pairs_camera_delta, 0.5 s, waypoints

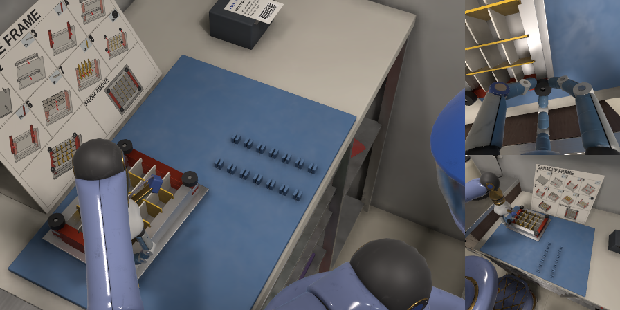R -184 170 1202, 2 62 78, 30 74 -60, 24, tips 0 -19 145, 17 10 146, -17 12 146. Base. Camera 1912, -2 -63 -78

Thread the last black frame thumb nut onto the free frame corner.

position x=+0 y=+0 z=+0 rotation rx=-0.3 ry=-0.1 rz=+0.1 grip=+7 thumb thumb_x=+0 thumb_y=-5 thumb_z=+0 index index_x=+3 index_y=+2 index_z=+0 middle middle_x=-4 middle_y=+2 middle_z=+1 | base forward=+0 left=+0 turn_left=+0.0
